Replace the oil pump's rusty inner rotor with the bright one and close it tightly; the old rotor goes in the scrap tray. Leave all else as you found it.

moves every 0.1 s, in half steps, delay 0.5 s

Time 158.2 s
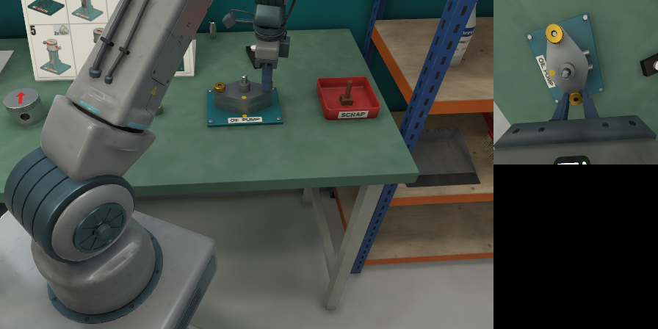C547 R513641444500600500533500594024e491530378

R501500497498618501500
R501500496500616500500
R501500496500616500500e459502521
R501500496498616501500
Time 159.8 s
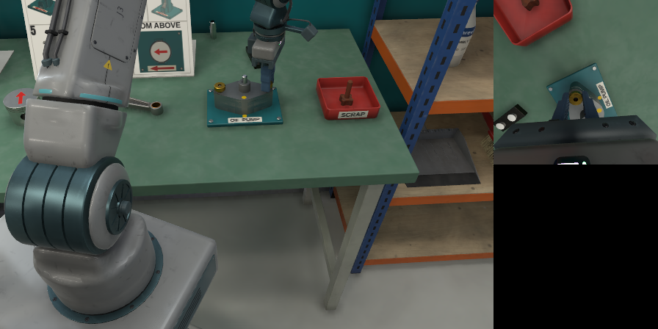C547 R514641444500600500451500413024e462533393

R500500500502616499500
R500500500501610497500
R501500502499572498500
hold
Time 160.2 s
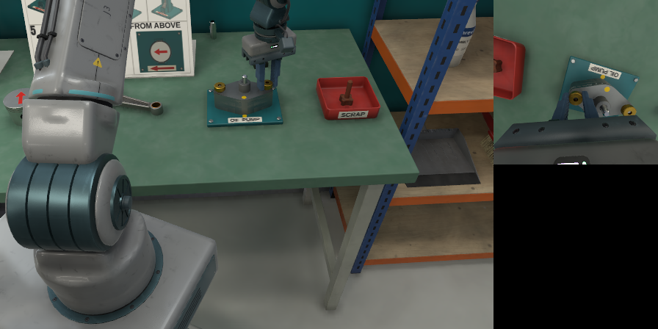C547 R513641444500600500403500477024e455536397

hold
hold
R502500499500500500515
R502500499500500500514
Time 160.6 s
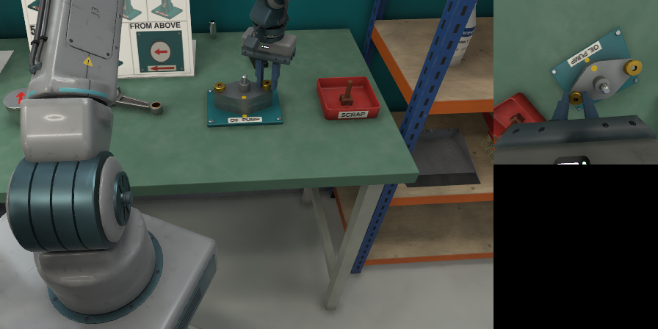C547 R513641444500600500415500552024e449540400

R502500499
hold
R500500500499474498500
R500500500500430500500
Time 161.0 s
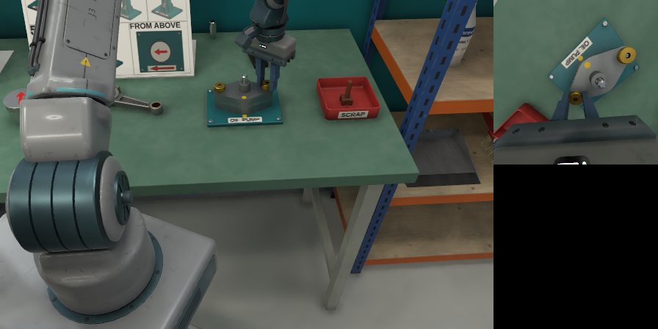C547 R513641444500600500418500557025e449541400

R502500499500396500500
R502500499500384500500
R500500500500384500500e528480483
R500500500500384500500
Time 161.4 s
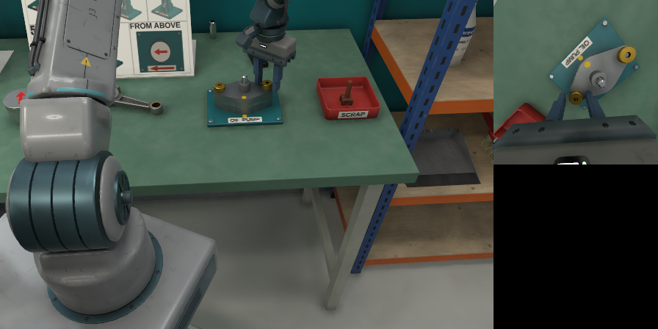C547 R513641444500600500417500556038e450540400

R500500500500384500500
R499500498500384500500
R499500498498382501500
R500500500498382501500
